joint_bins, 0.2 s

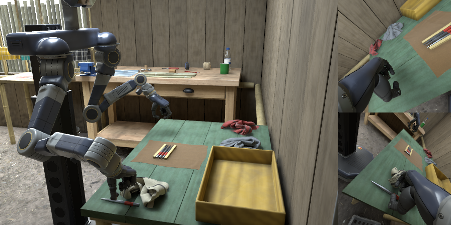R joints 75 47 -60 69 76 -106 -102, 392 -399 36, 0 0 -100, 2 100 0, 12, tips 17 28 106, 17 66 108, 6 43 74, -10 40 66, -21 39 59. L joints 58 -19 -35 133 6 -84 -27, 347 240 77, 0 1 -100, -100 0 0, 11, tips 17 -29 107, 17 -65 108, 6 -44 74, -10 -40 66, -21 -39 59. Torso joints 569. Base. Camera 776 -1149 580, -26 92 -30, 97 26 -2

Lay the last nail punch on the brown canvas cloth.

129 129 122 124 131 133 125 32 128 128 128 128 128 128 128 128 128 128 128 128 128 128 128 128 128 128 128 128 128 128 28 128 128 128 128 128 128 128 128 128 128 128 128 128 128 128 128 128 128 128
